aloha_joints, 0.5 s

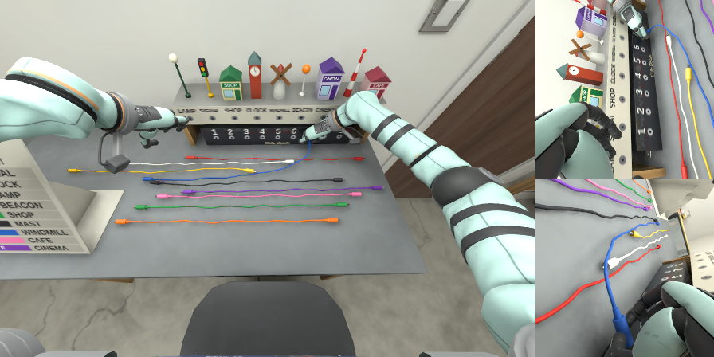R joints 66 43 -46 68 117 -73 -63, 633 -145 32, 36 6 -93, -16 99 0, 2, tips 16 29 90, 15 50 91, 5 38 53. L joints 99 93 -79 135 83 -65 42, 478 234 205, 30 29 -91, -71 70 -1, 30, tips 13 -10 91, 13 -68 91, 5 -37 62. Torso joints 194. Base. Head 0 46. Camera 170 1 500, 55 0 -83, 0 -100 0
[1.730, 1.618, -1.386, 2.360, 1.454, -1.130, 0.742, 0.37, 0.013, -0.010, 0.091, 0.013, -0.068, 0.091, 0.005, -0.037, 0.062, 1.155, 0.751, -0.802, 1.181, 2.041, -1.277, -1.099, 0.02, 0.016, 0.029, 0.090, 0.015, 0.050, 0.091, 0.005, 0.038, 0.053, 0.194, 0.000, 0.000, 0.000, 0.003, 0.798]

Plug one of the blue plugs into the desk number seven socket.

[1.729, 1.617, -1.387, 2.358, 1.454, -1.128, 0.740, 0.37, 0.013, -0.010, 0.090, 0.013, -0.068, 0.091, 0.006, -0.037, 0.062, 1.180, 0.720, -0.798, 1.104, 2.058, -1.303, -1.136, 0.00, 0.016, 0.037, 0.086, 0.017, 0.042, 0.087, 0.005, 0.037, 0.053, 0.194, 0.000, 0.000, 0.000, 0.005, 0.796]
